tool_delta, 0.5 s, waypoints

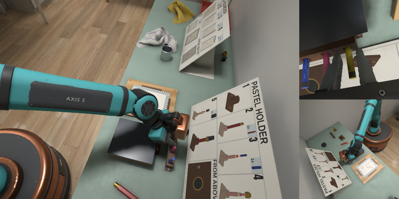R 149 613 229, 61 77 -21, 33 0 95, 24. Camera 662, 8 83 55, 100 -9 0

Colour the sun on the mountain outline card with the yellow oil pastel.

R500500505500500500476
